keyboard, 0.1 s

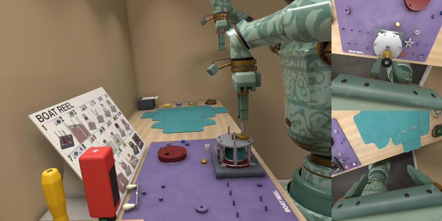R 276 -13 1112, 0 100 0, 19 0 98, 110. L 206 181 612, -1 100 0, 18 0 98, 30. Base. Camera 358, -2 24 97, 100 10 0

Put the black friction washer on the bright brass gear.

L> f1 x10
